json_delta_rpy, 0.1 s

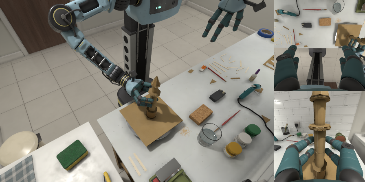R 453 -329 923, 96 26 -5, 26 -97 1, 25, tips 19 -19 131, 19 21 131, -19 22 131, -19 -21 131. L 473 -47 1156, 0 0 -100, 0 -100 0, 112, tips 19 66 131, 19 -66 131, -19 -66 131, -19 66 131. Camera 741 -627 1462, -52 38 -77, 58 82 2

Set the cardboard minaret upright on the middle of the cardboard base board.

{"right": {"position": {"x": -0.1, "y": -0.6, "z": -1.1}, "grip": 0.09}}
